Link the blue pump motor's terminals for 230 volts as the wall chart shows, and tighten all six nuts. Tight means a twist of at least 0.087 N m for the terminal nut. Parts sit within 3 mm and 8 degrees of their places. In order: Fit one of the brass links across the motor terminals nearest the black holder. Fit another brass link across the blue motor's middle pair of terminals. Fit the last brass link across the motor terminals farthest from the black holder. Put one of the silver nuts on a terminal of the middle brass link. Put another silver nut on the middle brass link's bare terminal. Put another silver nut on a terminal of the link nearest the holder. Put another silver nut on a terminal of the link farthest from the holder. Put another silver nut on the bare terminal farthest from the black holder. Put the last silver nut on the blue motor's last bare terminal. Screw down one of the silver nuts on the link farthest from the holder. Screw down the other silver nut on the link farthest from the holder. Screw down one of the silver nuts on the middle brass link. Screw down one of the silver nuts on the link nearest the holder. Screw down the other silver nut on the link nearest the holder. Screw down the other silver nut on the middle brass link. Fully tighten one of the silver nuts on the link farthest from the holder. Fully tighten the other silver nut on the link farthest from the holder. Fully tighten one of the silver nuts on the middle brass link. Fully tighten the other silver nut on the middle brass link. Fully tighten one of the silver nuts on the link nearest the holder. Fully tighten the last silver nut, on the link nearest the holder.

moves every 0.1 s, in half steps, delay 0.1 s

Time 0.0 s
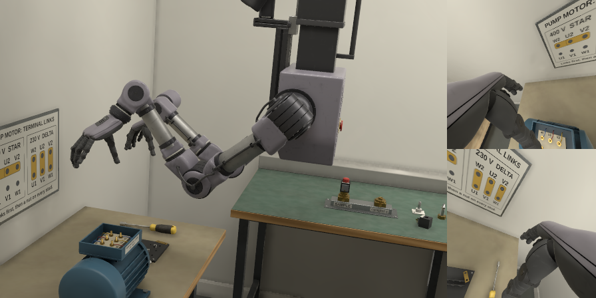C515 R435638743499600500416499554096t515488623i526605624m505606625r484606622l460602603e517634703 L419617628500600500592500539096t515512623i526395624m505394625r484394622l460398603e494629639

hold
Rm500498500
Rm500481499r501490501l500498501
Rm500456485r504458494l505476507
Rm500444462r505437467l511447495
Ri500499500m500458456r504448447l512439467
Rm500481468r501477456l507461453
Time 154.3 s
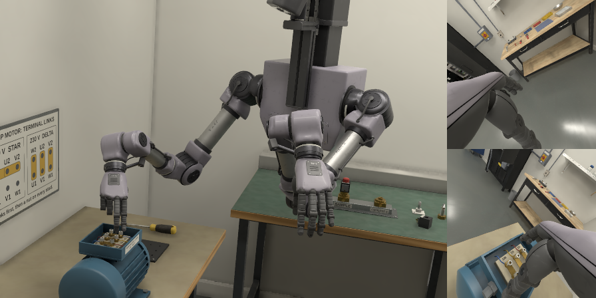C515 R437660627500600500519500402096t515488623i525601626m505606625r489540566l473537559e479642707 L552617541500600500495500600096t515512623i526395624m505394625r484394622l460398603e568629615

R500488500e500490502 L500490500e500490500
R500476500e500476502 L500476500e500476500
R500466500e502464502 L500464500e500464500
R500458500e500458500 L500456500e500458500
R500448500e498456500 L500448500e497452495
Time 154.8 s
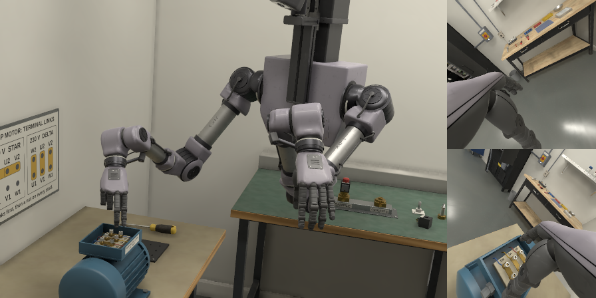C515 R437655628500600500519500402096t515488623i525601626m505606625r489540566l473537559e478638707 L552612541500600500495500600096t515512623i526395624m505394625r484394622l460398603e568624615

R500448500e496456499 L500450500e497454495
R500456500e498460500 L500458500e500458498
R500464500e502460500 L500462500e500462500
R500462500e502460500 L500462500e500460500
R500458500e500458500 L500460500e500458500
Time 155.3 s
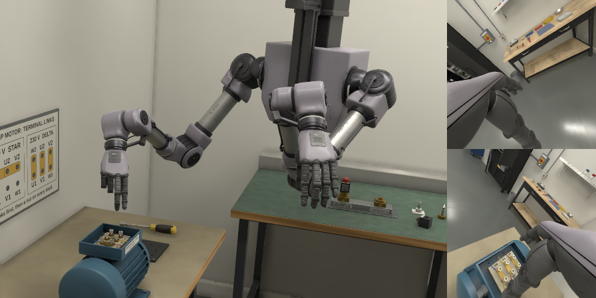C515 R437643628500600500519500402096t515488623i525601626m505606625r489540566l473537559e478626707 L552599541500600500495500600096t515512623i526395624m505394625r484394622l460398603e567612614

R500458500e500460500 L500458500e500460500
R500462500e500460500 L500460500e500460500
R500462500e502460500 L500462500e500460500
R500462500e502460500 L500462500e500460502
R500458500e500458500 L500458500e500458500
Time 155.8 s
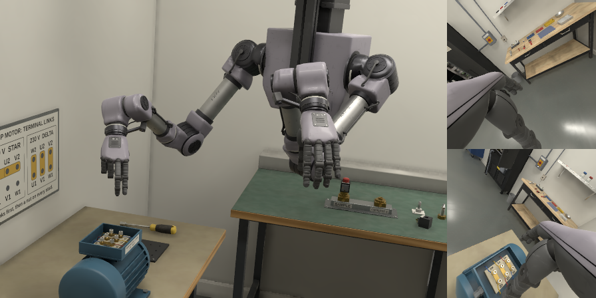C515 R437632628500600500519500402096t515488623i525601626m505606625r489540566l473537559e478615707 L552589541500600500495500600096t515512623i526395624m505394625r484394622l460398603e567601614

R500458500e500458500 L500458500e500458500
R500458500e500458500 L500458500e500458500
R500458500e500458500 L500458500e500458500
R500462500e502460500 L500462500e502462502
R500470500e504462501 L500470500e503464505
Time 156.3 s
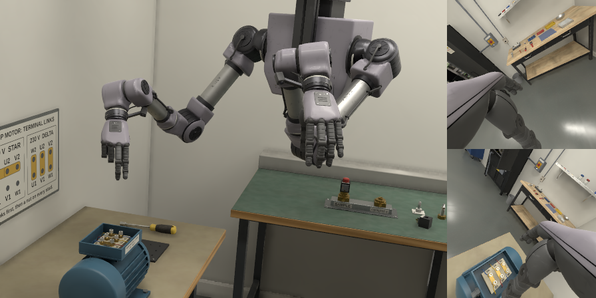C515 R437620628500600500519500402096t515488623i525601626m505606625r489540566l473537559e478604707 L552577541500600500495500600096t515512623i526395624m505394625r484394622l460398603e567590614

R500482500e504472501 L500482500e503476505
R500494500 L500494500
hold
hold
hold
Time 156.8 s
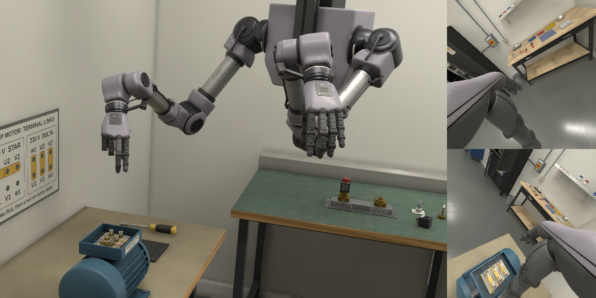C515 R437616628500600500519500402096t515488623i525601626m505606625r489540566l473537559e479598707 L552573541500600500495500600096t515512623i526395624m505394625r484394622l460398603e568585615

hold
B501500501
B510501509
B525502522
B540504535
B550505543
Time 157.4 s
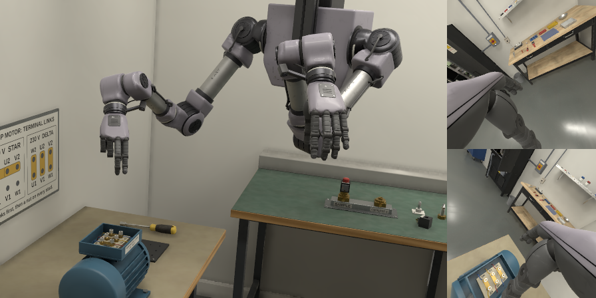C515 R437616620500600500522500402096t515488623i525601626m505606625r489540566l473537559e476598700 L555573537500600500492500600096t515512623i526395624m505394625r484394622l460398603e568585611

B551505543
B546504539
B535503530
B518501517
hold
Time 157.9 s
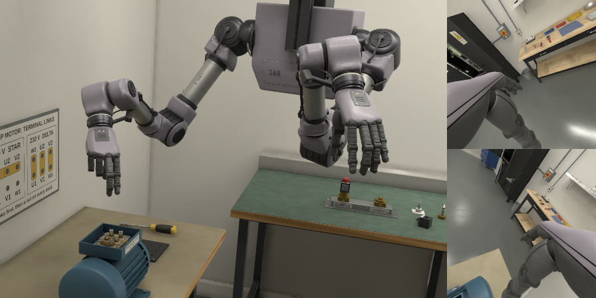C515 R438616577500600500536500407096t515488623i525601626m505606625r489540566l473537559e465598662 L566572512500600500478500598096t515512623i526395624m505394625r484394622l460398603e569585588

hold
hold
hold
hold
Ri500502499
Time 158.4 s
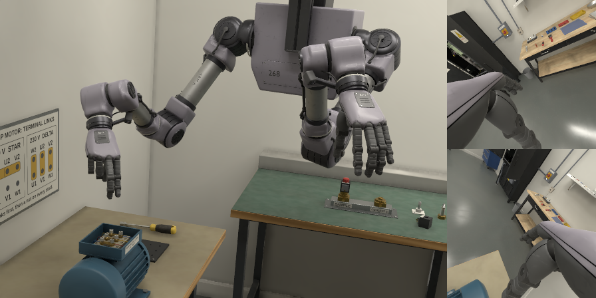C515 R438616576500600500537500407096t515488623i525601626m505606625r489540566l473537559e465598661 L568573512500600500477500597096t515512623i526395624m505394625r484394622l460398603e569585588

R500500506497498503500t500503501i500499500m500496500
R501502515491494507500t500507501i500496499m500493500
R503504522485488512500t500510501i499494499m500490500
R505506527479482516500t500511501i500494499m500489500
R505508532475480521500t500510500i499494499m500489500
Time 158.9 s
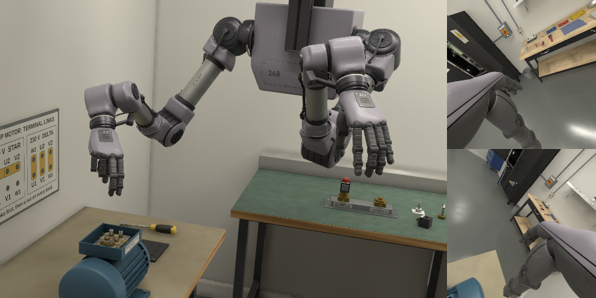C515 R438616579494599492543495410085t515497624i525594626m505598625r489540566l473537559e464599668 L568573512500600500477500597096t515512623i526395624m505394625r484394622l460398603e569585587

R505514534477480523500t500511500i499492500m500489500
R507520534477480523500t500511500i499490500m500489500
R507524532478480524500t500511500i499489500m500489500
R508530531480482525500t500510500i499489500m500489500
R509534527480482527500t500510500i499489500m500489500
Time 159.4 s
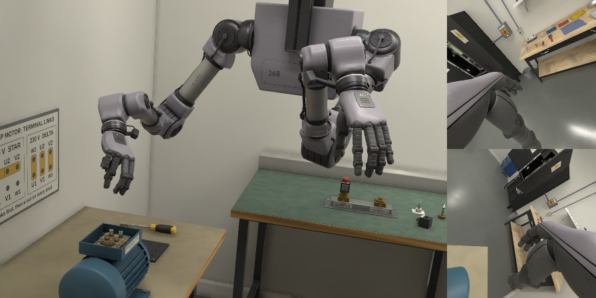C515 R439621587476592468561489421053t515513625i524580626m505581625r489540566l473537559e462599690 L567573512500600500477500597096t515512623i526395624m505394625r484394622l460398603e569585587

R511538523481482527500t500509500i499489500m500489500
R510540521484482526500t500510500i499489500m500489500
R510542519490482522500t500510500i499492500m500489500
R509542516495484519500t500510500i499494500m500495500
R508540514503484516500t500504500i500495500m500496500
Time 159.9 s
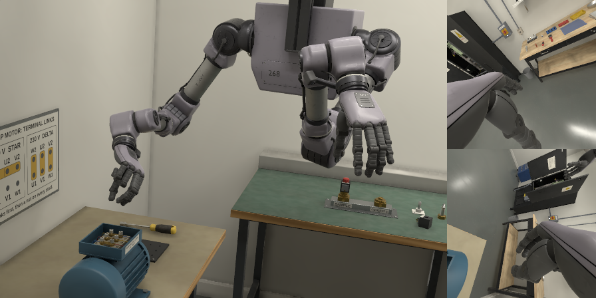C515 R441631592463579451575495434022t515527625i522565626m505564626r489540566l473537559e467599704 L567573512500600500477500597096t515512623i526395624m505394625r484394622l460398603e569585587

R505538515509484512500t500502500i500498500m500499500
R501538515512484509500t500504499i500496499m500496499r500500499
R500538517514484507500t500502500i500499500m500499500r500500501
R498534518520484503500t500502500r500500501
R495534519527484497500i500501500
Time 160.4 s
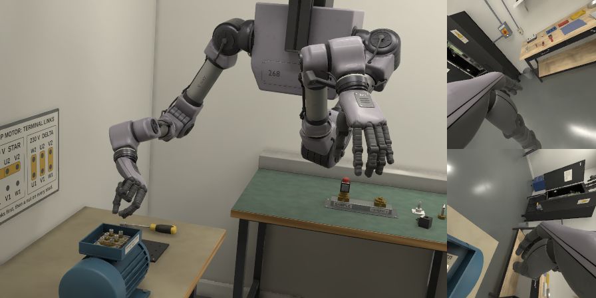C515 R442642596462580453584508447013t515533624i522560625m505560625r489540566l473537559e471601704 L568573512500600500477500597096t515512623i526395624m505394625r484394622l460398603e569585587

R493530519531484492500
R492530521532484488500r500500499
R490530522532482488500
R488530521532482488500
R489532519531482486500
